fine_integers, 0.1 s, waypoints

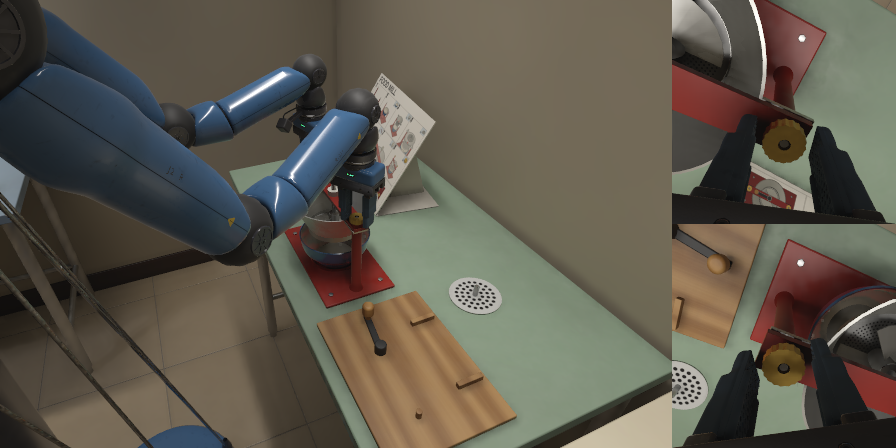R 568 -28 204, 0 0 -100, -35 94 0, 42. L 624 216 202, 1 1 -100, -5 100 1, 42. Base. Camera 109 -618 721, 46 67 -58, 82 -58 -2
56824,-2836,20420,-5624,30904,-61,4172,62361,21557,20176,-786,31346,135,4229,0,0,0

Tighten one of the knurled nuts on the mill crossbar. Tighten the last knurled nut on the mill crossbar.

56819,-2943,20338,-5663,30901,69,4172,62455,21716,20193,-785,31344,137,4229,20,-4,-1
